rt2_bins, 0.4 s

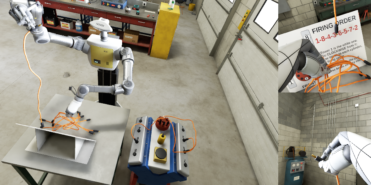R 783 -109 856, 44 74 -50, 72 4 69, 0, tips 17 40 133, 18 60 135, 7 49 67, -11 46 60. L 750 -60 205, 0 -37 -93, -100 0 0, 0, tips 17 -44 135, 18 -57 136, 7 -48 68, -11 -46 60. Base. Camera 1467 435 1200, -75 -1 -66, -14 98 14

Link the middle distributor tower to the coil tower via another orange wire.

0 128 128 128 128 128 128 255 128 128 128 128 128 128 128 128 128 128 128 128 123 123 118 136 127 128 255 128 128 128 128 128 128 128 128 128 128 128 128 128 128 128
